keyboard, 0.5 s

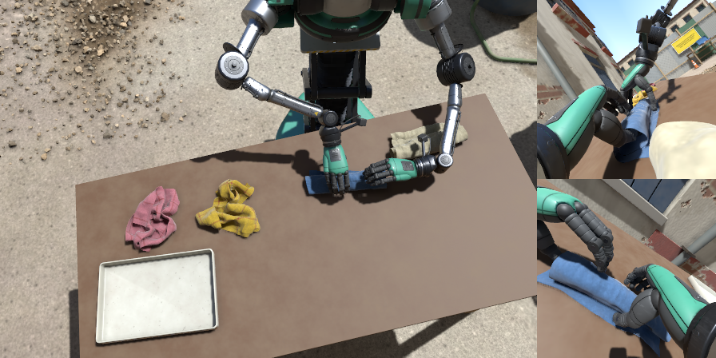R 152 1329 599, 13 96 -24, 8 -25 -96, 62, tips 15 8 124, 21 85 125, 4 86 125, -13 86 122, -27 88 109. L 243 1309 606, -77 63 -11, 62 78 9, 40, tips 15 -19 124, 21 -74 125, 4 -74 125, -13 -75 122, -28 -77 109. Base. Camera 2154, -6 91 42, 100 7 0

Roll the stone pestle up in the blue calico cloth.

R> z2 L> a9 w1 x1
